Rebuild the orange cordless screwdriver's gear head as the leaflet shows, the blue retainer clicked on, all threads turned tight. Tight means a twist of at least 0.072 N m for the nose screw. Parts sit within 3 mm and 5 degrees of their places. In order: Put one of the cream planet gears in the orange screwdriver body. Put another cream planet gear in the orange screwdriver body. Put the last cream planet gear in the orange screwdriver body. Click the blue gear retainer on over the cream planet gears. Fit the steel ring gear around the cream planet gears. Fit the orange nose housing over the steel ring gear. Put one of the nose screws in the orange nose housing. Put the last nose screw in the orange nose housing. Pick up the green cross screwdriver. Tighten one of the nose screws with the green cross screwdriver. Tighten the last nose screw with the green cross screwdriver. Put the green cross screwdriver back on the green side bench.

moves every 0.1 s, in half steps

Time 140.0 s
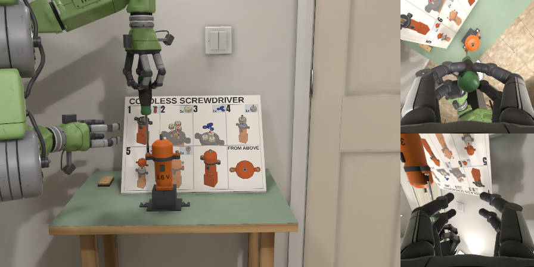C512 R438551506557506582418500557048t518468647i518532647m482532647r482468647e431538384 L463524502500600500561500421010t518516631i518490632m482487631r482510632e392481479

L498496500500490500500
L498494500500474500500
L500494498500442500500
L502496498500410500500
L502496500500394500500
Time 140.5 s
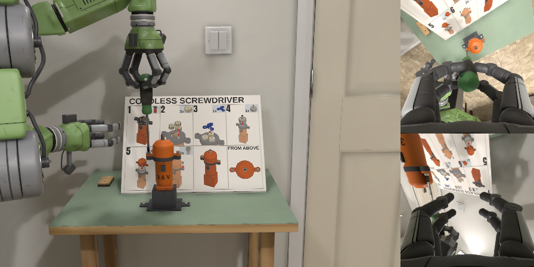C512 R438551506557506582418500557048t518468647i518532647m482532647r482468647e431538384 L464524502500600500591500459010t518516631i518490632m482487631r482510632e394483479

L502498502500390500500e510506504
L502498502500388500500e506500503
L500498502500388500500e506498503
L499498504500390500500e503498505
L499498506500390500500e503496505
